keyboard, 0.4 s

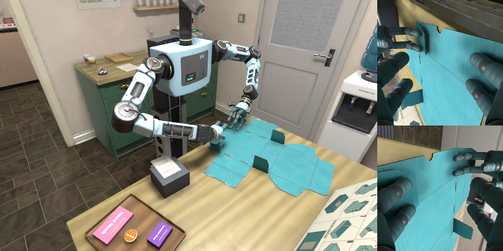R 161 608 836, 50 53 68, 32 -85 43, 66, tips 18 -39 131, 19 43 131, -19 43 131, -19 -40 131. L 236 614 938, -51 53 -68, 31 85 42, 68, tips 18 41 131, 19 -43 131, -19 -43 131, -19 41 131. Base. Camera 663, -1 55 83, 100 1 0

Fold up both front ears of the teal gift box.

R> z8 thumb 1 -3 0 ring 0 -3 0 L> d6 r31 w8 z12 thumb 0 1 0 ring 0 2 0
